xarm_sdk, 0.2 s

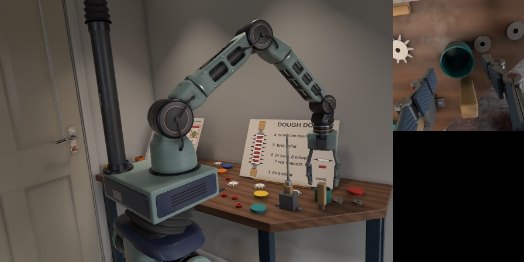R 555 -193 86, 0 0 -100, 34 -94 0, 72. Base. Camera -416 -619 472, 65 74 -17, 74 -67 -8
arm.set_servo_cartesian([554.5, -192.8, 86.3, 179.8, -0.2, 19.7])
arm.set_gripper_position(445)
base.move(0.0, 0.0, 0.0)

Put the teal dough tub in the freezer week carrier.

arm.set_servo_cartesian([555.5, -191.1, 77.3, 179.8, -0.1, 19.7])
base.move(0.0, -0.1, 0.0)
